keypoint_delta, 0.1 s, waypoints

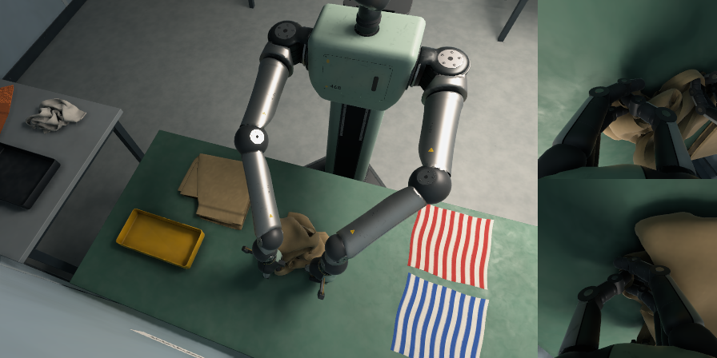R -116 1258 310, -1 100 0, 34 0 94, 0, tips 0 -2 142, 23 -9 140, 0 14 146, -23 2 142. L 43 1236 280, -19 98 8, -94 -21 25, 0, tips 0 0 140, 23 14 139, 0 -14 150, -23 -2 142. Base. Camera 1280, -9 88 47, 100 10 0

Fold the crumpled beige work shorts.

R499503502499499495502499503t500520487i500497498m500483494r500495497 L500500500t500485490i500500501m500524489r500501499 B499500500
